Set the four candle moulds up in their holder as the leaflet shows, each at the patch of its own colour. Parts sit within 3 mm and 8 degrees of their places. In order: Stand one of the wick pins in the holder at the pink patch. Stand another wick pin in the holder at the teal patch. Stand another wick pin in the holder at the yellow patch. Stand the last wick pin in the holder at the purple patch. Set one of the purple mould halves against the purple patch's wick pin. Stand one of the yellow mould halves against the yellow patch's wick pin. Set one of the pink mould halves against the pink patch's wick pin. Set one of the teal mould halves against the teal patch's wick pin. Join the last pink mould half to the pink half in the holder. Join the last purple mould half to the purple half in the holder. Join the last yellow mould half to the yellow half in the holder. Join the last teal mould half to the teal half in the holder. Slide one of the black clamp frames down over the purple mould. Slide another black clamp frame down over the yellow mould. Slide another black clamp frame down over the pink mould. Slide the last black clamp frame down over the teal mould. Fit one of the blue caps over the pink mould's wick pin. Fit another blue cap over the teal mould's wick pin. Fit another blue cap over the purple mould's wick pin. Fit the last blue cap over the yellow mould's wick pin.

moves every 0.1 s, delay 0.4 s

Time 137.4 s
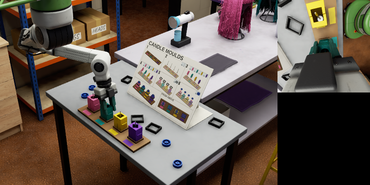C533 R468757602514598484426500433038e382681631

R500492499
R501479499
R507470498501499500515
R517470496502498501500
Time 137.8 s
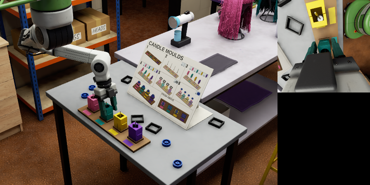C533 R468758602514598484426500433052e382682631

R531474492503497503500
R546479488504495504500
R554490485504494505500
R555506485504494505500
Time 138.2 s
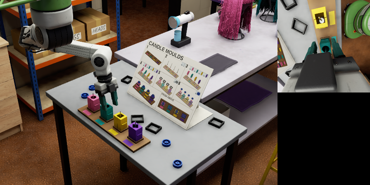C533 R470749601514598485426501432052e383679633

R553520486504494504500
R552531486505494504500
R548534487504494504500
R543532489504495504500
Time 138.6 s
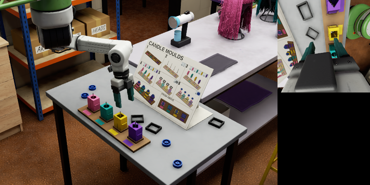C533 R489743596509599491431500427067e407684640

R533525492503496502500
R521516494502498501500
R511508498501499500500
R505504500
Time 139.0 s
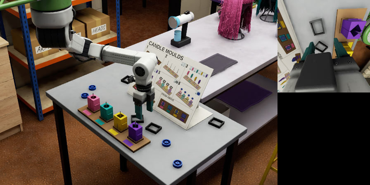C533 R510755591502600497438499422067e436692636

R502502500
hold
R500500500
hold
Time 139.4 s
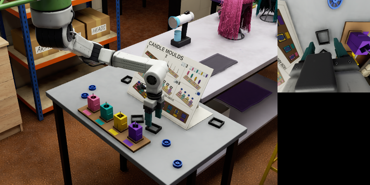C533 R518761588500600500440500420067e447696631

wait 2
R500507500
R500515500
R500520500
R500520500500500500460
R500515500500500500460
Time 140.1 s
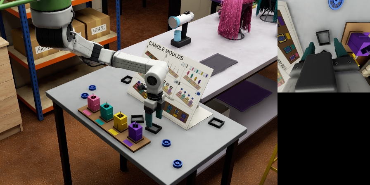C533 R519761588500600500440500420067e448696631

R500509500500500500460
R500504500500500500460
R500501499500500500460
R500500500500500500490
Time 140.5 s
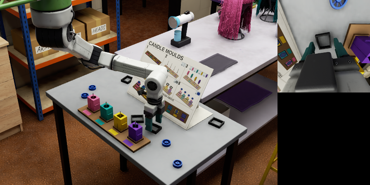C533 R519769588500600500440500420067e447699629

R500500500500500500490
R499500500500500500490
hold
hold
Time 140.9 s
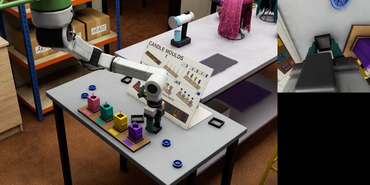C533 R519771588500600500440500420048e447699628

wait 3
R499487499
R496474497500501500500
R489461490500503500500
R481455482500505500500
R476451476500507500500e501485511
R473454474500508500500
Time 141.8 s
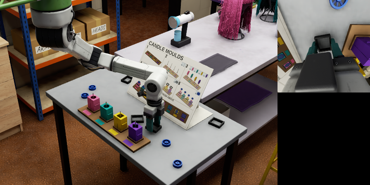C533 R518768588500600500440500420048e447699629

R473465474500508501500
R474478475500507501500e508490505
R478498478500506501500e509489505
R482514482500505501500e503498501
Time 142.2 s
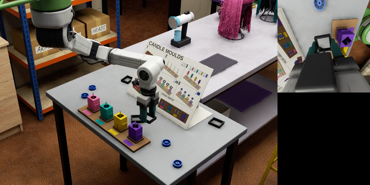C533 R510749580501600500434501425048e446694633

R488519489e498504498
R494514495500501500500
R498508498
R499504499
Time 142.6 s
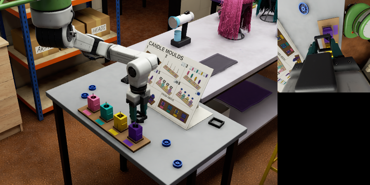C533 R500743571500600500427500432048e449689635

hold
R500500500
hold
hold
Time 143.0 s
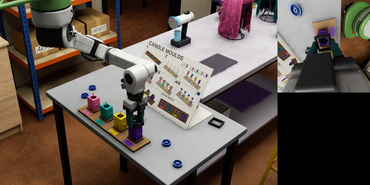C533 R498749568500600500426500433048e448691635

hold
R500501499
R501503499
R501505499
R500505500
R499505500
R499505500
R500505500
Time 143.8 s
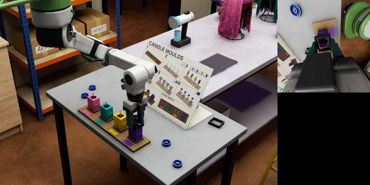C533 R498749568500600500426500433048e448691634

R500505500
R500505500
R500505500
R500505500
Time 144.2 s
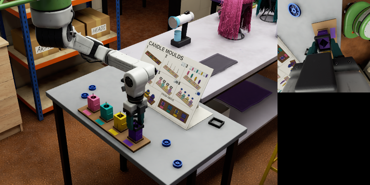C533 R498752568500600500426500433048e447692634

R500505500
R500505500
R500505499
R500506499
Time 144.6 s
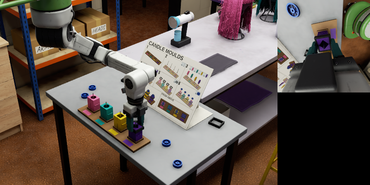C533 R498754568500600500426500433048e447693634

R500506500
R500504500
hold
hold
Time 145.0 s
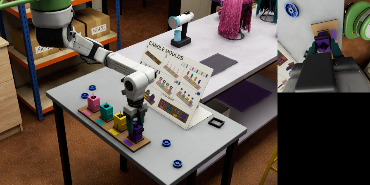C533 R498756568500600500426500433048e446694633

R500500500
hold
hold
hold
R500500500500500500515
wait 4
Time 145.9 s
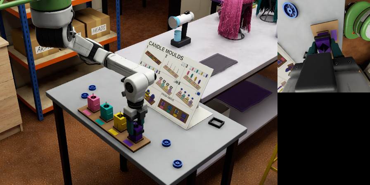C533 R498758568500600500426500433048e446694633

hold
R500495500
R500485500
R500475504500497500504
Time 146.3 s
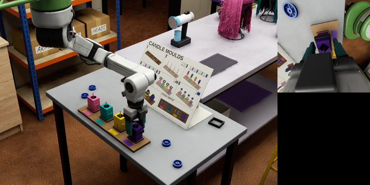C533 R498758568500600500426500433063e446694633

R500467512500492500500
R501467520500487500500
R501476527500482500500
R502491532500478500500
R503509538500474500500
